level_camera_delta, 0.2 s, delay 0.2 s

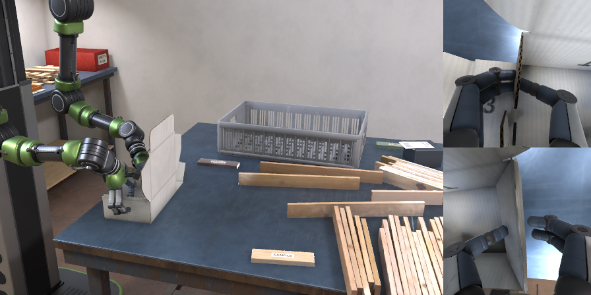R -292 677 1317, 24 97 3, -25 9 -97, 30, tips 0 -21 127, 12 23 130, -12 29 130. L -200 697 1529, 67 72 -18, -25 -2 -97, 0, tips 0 6 127, 12 -9 129, -12 -9 131. Base. Camera 717, 0 34 94, 100 1 0

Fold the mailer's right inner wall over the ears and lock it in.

R502522499482501489497t500501500i500499500m500499500 L498505500500500501500t500488491i500512494m500513492 B500500500
